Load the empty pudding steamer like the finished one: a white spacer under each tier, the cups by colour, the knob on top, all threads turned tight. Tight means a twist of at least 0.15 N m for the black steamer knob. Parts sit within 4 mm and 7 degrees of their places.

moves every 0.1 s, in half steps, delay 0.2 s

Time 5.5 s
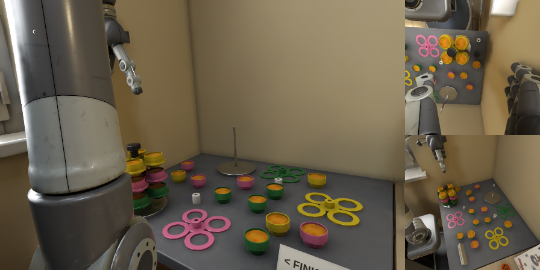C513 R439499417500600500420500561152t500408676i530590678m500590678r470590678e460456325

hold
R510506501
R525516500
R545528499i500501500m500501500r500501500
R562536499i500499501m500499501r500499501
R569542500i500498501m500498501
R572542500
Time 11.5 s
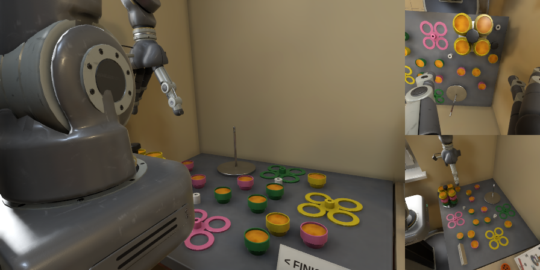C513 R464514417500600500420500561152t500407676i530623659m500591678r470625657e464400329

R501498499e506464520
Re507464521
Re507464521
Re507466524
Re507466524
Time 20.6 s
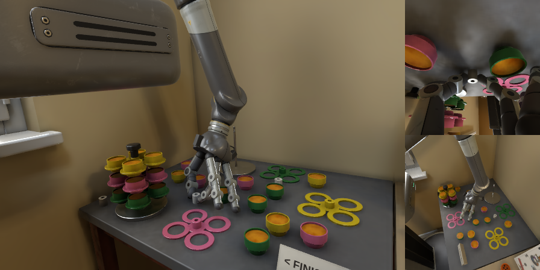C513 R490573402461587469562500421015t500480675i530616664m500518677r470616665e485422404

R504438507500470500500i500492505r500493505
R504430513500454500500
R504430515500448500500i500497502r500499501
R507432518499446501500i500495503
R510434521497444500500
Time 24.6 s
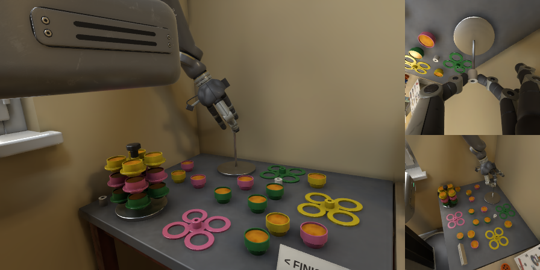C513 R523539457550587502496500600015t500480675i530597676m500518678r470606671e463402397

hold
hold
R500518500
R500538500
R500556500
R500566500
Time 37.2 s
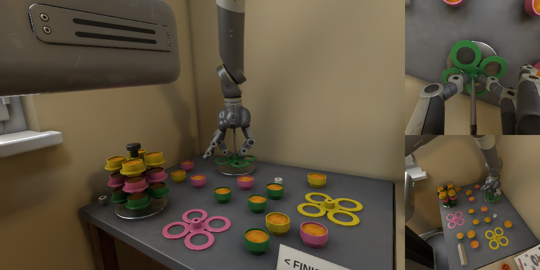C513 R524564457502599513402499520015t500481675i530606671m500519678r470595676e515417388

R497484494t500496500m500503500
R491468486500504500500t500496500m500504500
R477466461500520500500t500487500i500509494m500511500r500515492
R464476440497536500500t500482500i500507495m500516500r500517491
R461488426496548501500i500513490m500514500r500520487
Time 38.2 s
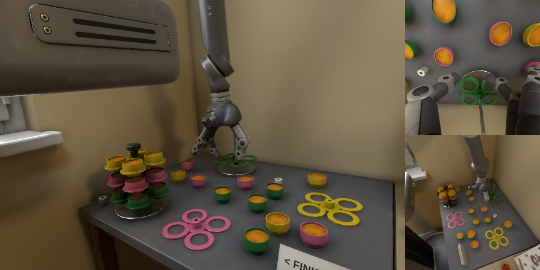C513 R515558433507599509425499566056t500460676i530616664m500539678r470621660e500400387

R530506426497554503500i500505495
R539506429497554503500i500505496
R549506436499556501500i500503497
R561506443499556501500
R573508454497552503500i500505496
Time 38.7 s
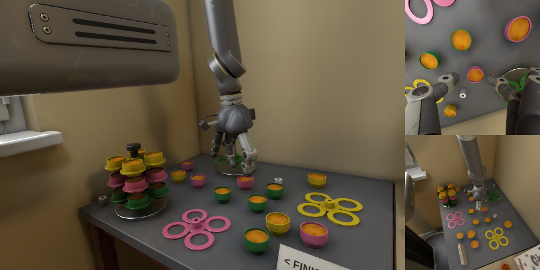C513 R523559412508600503470499595057t500459676i530619662m500539678r470624657e500397385

R579510462499546501500
R565516474499532501500
R542520482500518500500i500505496
R521512493
Ri500502498
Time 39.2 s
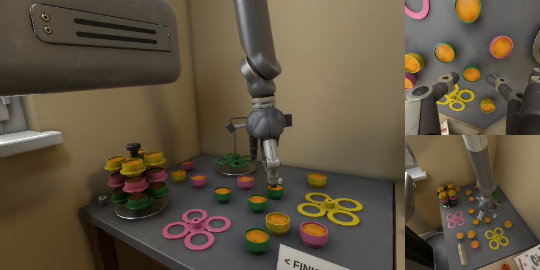C513 R541563401506600499511500599057t500459676i530622659m500539678r470624657e512400379

hold
R500500500
R500502500
R500510500
R499520501
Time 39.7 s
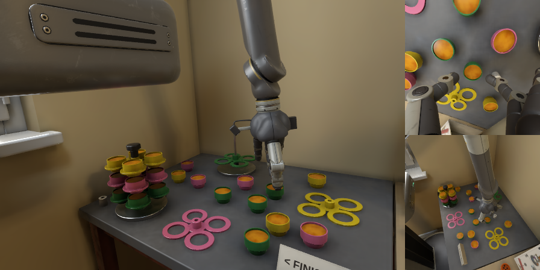C513 R542564401507600499513500599057t500459676i530625657m500539678r470624657e514402379

R499524501
R500524500
R500518500
R500514500
hold
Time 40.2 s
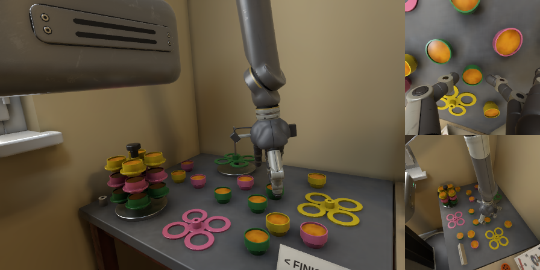C513 R542569401507600499513500599057t500459676i530625657m500539678r470624657e515406381

hold
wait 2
Rt500505500m500495500
hold
Rm500495500
Rt500505500m500494500
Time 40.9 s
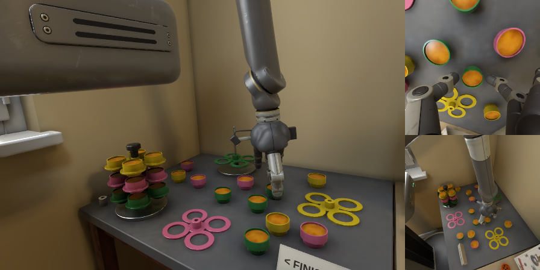C513 R542571401507600499513500599055t500460676i530625657m500538678r470624657e516407382

Rt500505500m500495500
Rt500500501m500499500
Rt500503499i500498502m500494498r500499501
Rt500507498i500493506m500488496r500494505
Rt500510497m500484495r500493506
Ri500493506m500486496r500492506
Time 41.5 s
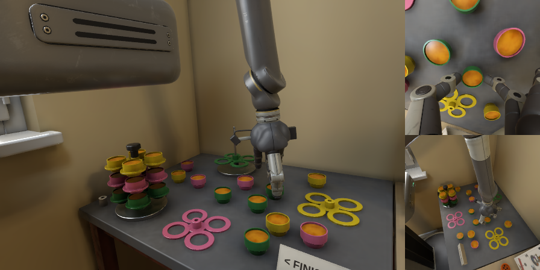C513 R542570401507600499513500599045t500464676i530625657m500533678r470624657e516407382

R497490500t500510498i500492506m500485497r500492506
R494476500i500492506r500492506
R480460503500496500500i500492506m500485496r500492505
R456450508499490501500i500492505r500492505
R437450516500484500500i500495503r500492505
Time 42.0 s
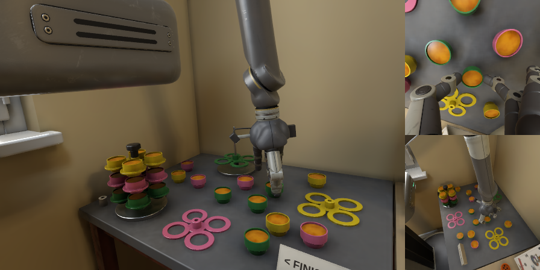C513 R542568401507600499513500599043t500466676i530613667m500531678r470613666e515405381

R421458524500480500500r500492505
R416468535499478501500i500496502r500492504
R421476549499476501500
R430486563500474500500i500495503
R440492576500474500500i500496502r500496501
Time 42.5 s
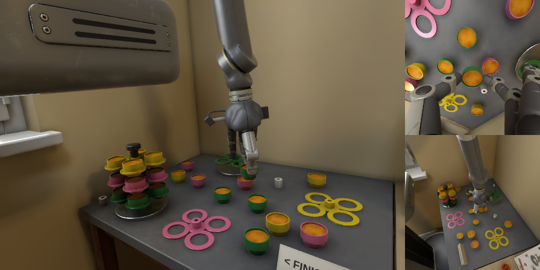C513 R522556408507600500495500600043t500465676i530604672m500531678r470599674e498393382

R450496583499474501500e458514529
R460500590500474500500e469522529
R476500597500476500500i500498501e486528526
R494500598501476501500
R511502592501478501500
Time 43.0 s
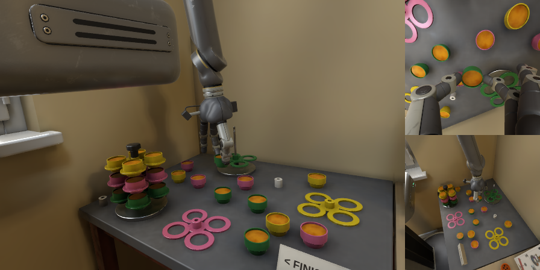C513 R508554428507600501472501596043t500465676i530599675m500531678r470594676e488395389

R522504583501482501500
R522510566503486500500
R516518544
R509516523501498499500
R503506508
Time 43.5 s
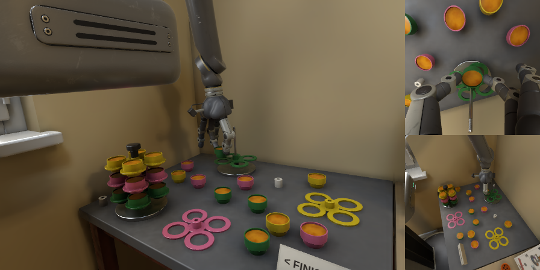C513 R511555452506600503454500589043t500465676i530598675m500531678r470594676e492406395

hold
hold
hold
R500500500
R500504500
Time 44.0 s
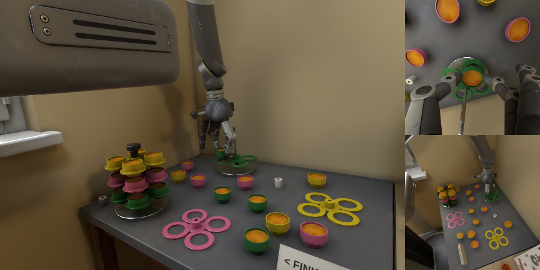C513 R512558455506600503454500589043t500465676i530598675m500531678r470594676e492409396

R499508501501498496500
R496512501
R496516501500500497500
R500516500
R501518499
R501516499
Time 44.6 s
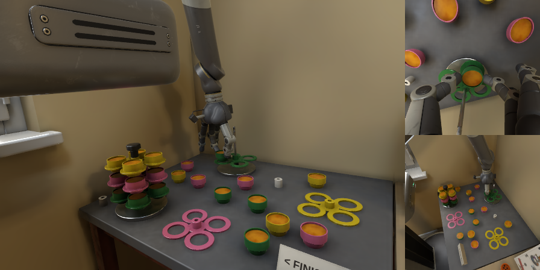C513 R511560455508600504453501588043t500465676i530598675m500531678r470594676e490411398

R500510500
R500506500
R500506500
hold
hold
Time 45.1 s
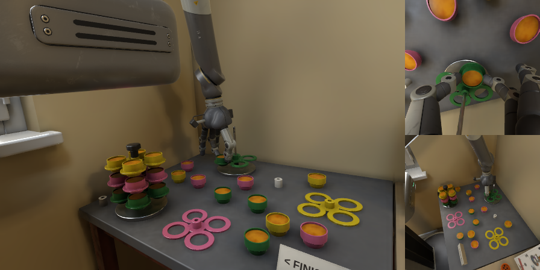C513 R511564455509600503453501588043t500465676i530598675m500531678r470594676e490413399

hold
Rt500505499m500493498
Rt500501500m500499500
Rt500498500m500501500
Rt500497500m500502500
Rt500496500m500503500
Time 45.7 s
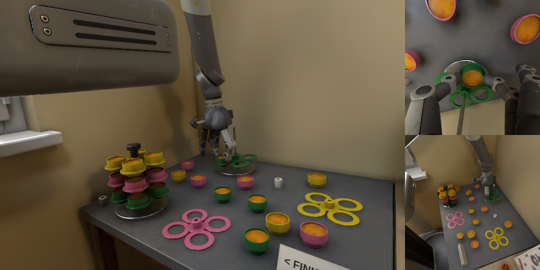C513 R511564455509600504453501588044t500465676i530598675m500532678r470594676e490414399

Rt500494500i500508496m500506500r500509496
Rt500496500i500516491m500505500r500519490
Ri500516490r500518490
Ri500511492r500516489
Ri500505496r500513491
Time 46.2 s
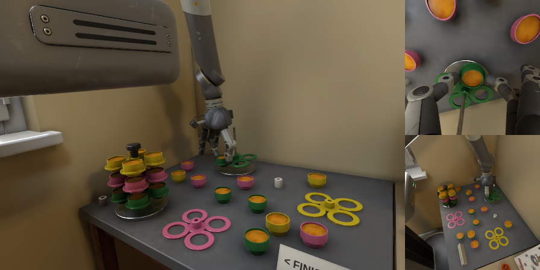C513 R511564455509600504453501588056t500459676i530609669m500538678r470607670e490414399

R503490497i500505496r500510493
R506472494i500507495r500506495
R520454483500492500500i500513489
R539442466499478501500i500511491r500502498
R553442446497466503500
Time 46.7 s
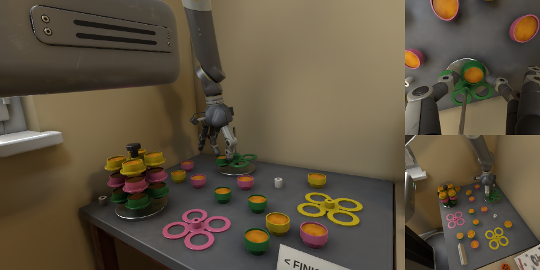C513 R512560454509600504452501588057t500459676i530616664m500539678r470623659e490411398

R560450430496460504500
R551462416496456504500
R533474403496452504500
R510488395496452504500
R491502394496452504500
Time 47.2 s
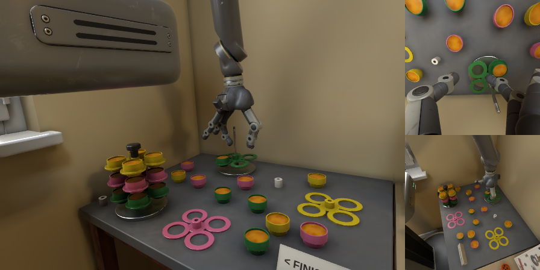C513 R526547436505600504424501565057t500459676i530624658m500539678r470624657e504397383

R472518403497452503500
R454534413496454501500
R438548429494456500500
R433556446494460500500
R441554460496470501500
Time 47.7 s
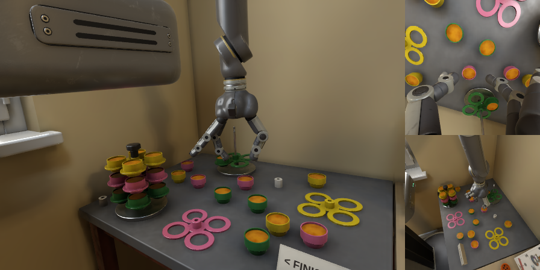C513 R517553407501600502402501520057t500459676i530624658m500539678r470624657e510391373

R460548472499482501500
R479534485499492501500
hold
hold
hold
